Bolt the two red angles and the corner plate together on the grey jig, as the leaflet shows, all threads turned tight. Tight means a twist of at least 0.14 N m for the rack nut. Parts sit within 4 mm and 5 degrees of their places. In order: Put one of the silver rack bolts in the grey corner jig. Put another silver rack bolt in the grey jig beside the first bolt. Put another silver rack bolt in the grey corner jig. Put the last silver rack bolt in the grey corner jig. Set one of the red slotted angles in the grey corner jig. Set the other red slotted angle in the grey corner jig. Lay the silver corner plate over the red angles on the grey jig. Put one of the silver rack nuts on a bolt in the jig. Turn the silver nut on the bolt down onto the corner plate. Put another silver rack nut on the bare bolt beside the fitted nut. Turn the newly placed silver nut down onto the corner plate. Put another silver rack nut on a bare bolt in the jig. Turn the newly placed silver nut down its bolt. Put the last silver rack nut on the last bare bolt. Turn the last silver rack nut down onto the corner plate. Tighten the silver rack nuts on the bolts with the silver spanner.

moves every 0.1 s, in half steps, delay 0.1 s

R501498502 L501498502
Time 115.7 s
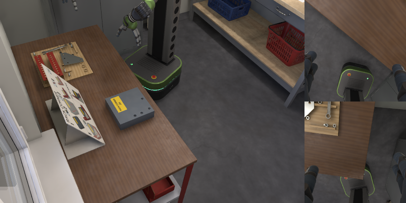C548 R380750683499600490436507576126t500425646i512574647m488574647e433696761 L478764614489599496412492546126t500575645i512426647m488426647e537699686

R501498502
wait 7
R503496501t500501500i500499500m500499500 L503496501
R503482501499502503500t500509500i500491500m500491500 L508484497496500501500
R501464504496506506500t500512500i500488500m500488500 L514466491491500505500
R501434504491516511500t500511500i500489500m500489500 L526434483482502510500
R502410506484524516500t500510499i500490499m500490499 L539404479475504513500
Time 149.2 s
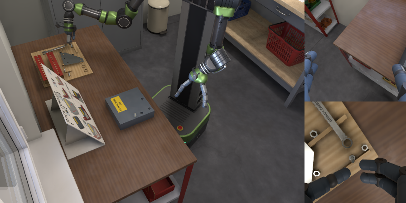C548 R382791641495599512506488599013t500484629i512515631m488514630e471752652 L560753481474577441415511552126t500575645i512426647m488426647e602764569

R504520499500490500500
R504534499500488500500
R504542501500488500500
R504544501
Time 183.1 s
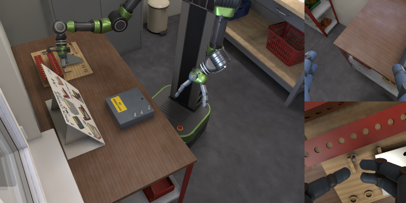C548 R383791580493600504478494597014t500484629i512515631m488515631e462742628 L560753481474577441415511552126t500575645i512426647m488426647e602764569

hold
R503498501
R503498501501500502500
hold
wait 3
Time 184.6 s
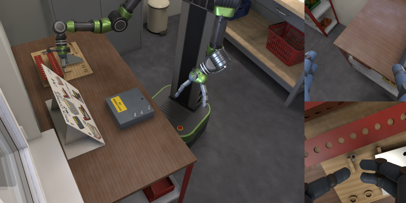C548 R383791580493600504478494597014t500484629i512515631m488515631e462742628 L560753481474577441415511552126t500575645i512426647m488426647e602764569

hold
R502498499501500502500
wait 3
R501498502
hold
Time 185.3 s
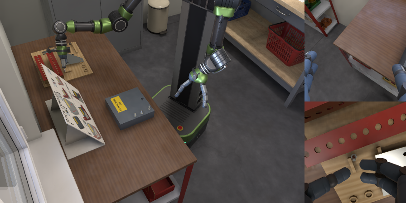C548 R383791580492600505478494597014t500484629i512515631m488515631e463742628 L560753481474577441415511552126t500575645i512426647m488426647e602764569

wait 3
R503510501
R503524501
R503538501
R503544501498500501500
R503544501
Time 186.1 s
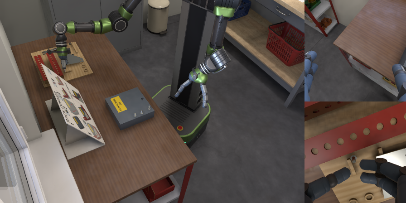C548 R383793580493600505478494597014t500484629i512515631m488515631e463743628 L560753481474577441415511552126t500575645i512426647m488426647e602764569

R503538501
R503526501
hold
hold
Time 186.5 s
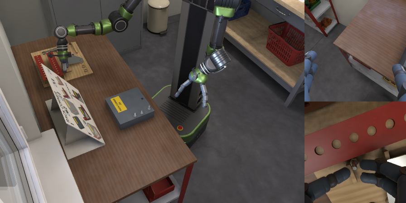C548 R383800580493600504478494597014t500484629i512515631m488515631e463743629 L560753481474577441415511552126t500575645i512426647m488426647e602764569

hold
hold
Rt500505500i500495500m500495500
hold
Rt500505500i500494500m500495500
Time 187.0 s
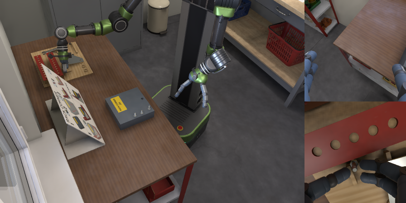C548 R383801580492600504478494597012t500485629i512514631m488514631e463743629 L560753481474577441415511552126t500575645i512426647m488426647e602764569

Rt500505500i500494500m500495500
Rt500505500i500494500m500495500
Rt500499500i500499499m500495500
Rt500501498i500498498m500500499
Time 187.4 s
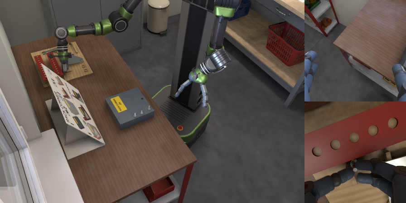C548 R383801580492600504478494597001t500490630i512509631m488508631e463743629 L560753481474577441415511552126t500575645i512426647m488426647e602764569

Rt500503498m500500499
hold
Ri500497499
Ri500496498
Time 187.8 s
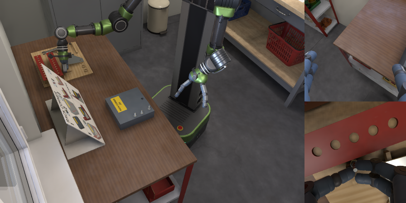C548 R383801580492600504478494597000t500491629i512509631m488506630e463743629 L560753481474577441415511552126t500575645i512426647m488426647e602764569

hold
hold
R503486501500498500500
R503472501500496500500
R506454498500488500500
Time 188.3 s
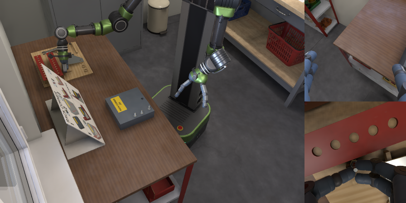C548 R383801580492600504478494597000t500491629i512509631m488506630e463743629 L560753481474577441415511552126t500575645i512426647m488426647e602764569

R509442497500478500500
R520434491501464502500
R531434486501456504500
R542440480500450506500
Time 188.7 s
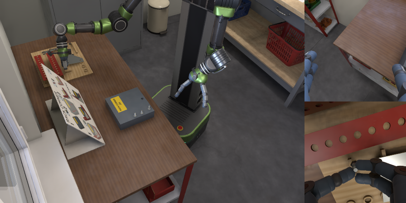C548 R384793579492600503469494595000t500491629i512509631m488506630e463742628 L560753481474577441415511552126t500575645i512426647m488426647e602764569

R551452475499448509500
R554464474496448512500
R554474474493450517500
R553482476490452522500
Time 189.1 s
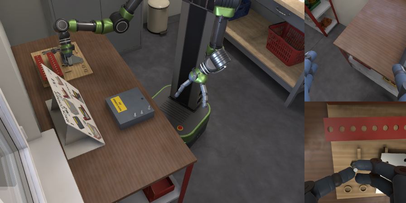C548 R390785576487599500445493583000t500491629i512509631m488506630e465744627 L560753481474577441415511552126t500575645i512426647m488426647e602764569

R552488479490454527500
R548492480489456529500
R546494481489458531500
R544496481489458531500
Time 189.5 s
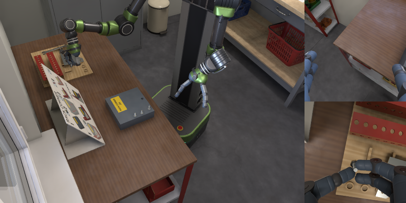C548 R398783572476596490428488568000t500491629i512509631m488506630e473749628 L560753481474577441415511552126t500575645i512426647m488426647e602764569

R544498481492458532500
R544500481492458532500
R544500481494458532500
R544500481496456533500
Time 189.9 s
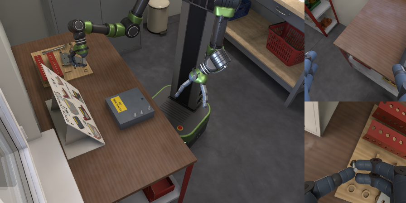C548 R404783569463591479417479552000t500491629i512509631m488506630e481754631 L560753481474577441415511552126t500575645i512426647m488426647e602764569

R542500482498456532500
R544500481500456532500
R544500481502456531500
R544500481504456530500
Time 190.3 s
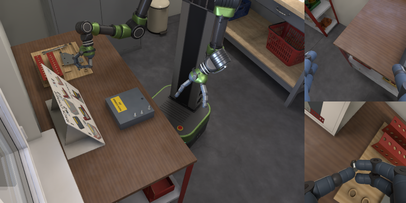C548 R409783566455584469413467535000t500491629i512509631m488506630e489758633 L560753481474577441415511552126t500575645i512426647m488426647e602764569

R546500479506456530500
R544500479508456531500
R544498479510456530500
R544500481510458530500
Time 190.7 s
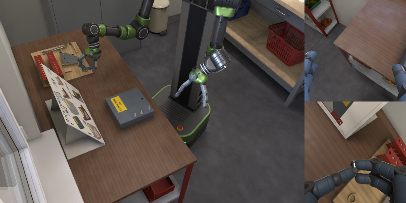C548 R416783562450576458414450511000t500491629i512509631m488506630e495760635 L560753481474577441415511552126t500575645i512426647m488426647e602764569

R544498479512458530500
R544500479512458530500
R544500479514458531500
R544500479514458531500
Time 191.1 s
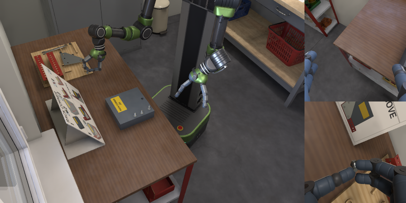C548 R423783559449571451423437490000t500491629i512509631m488506630e500762636 L560753481473577441415511552126t500575645i512426647m488426647e602764569

R542500482516458530500
R542498480516458530500
R542500480518458530500
R544500479520458529500
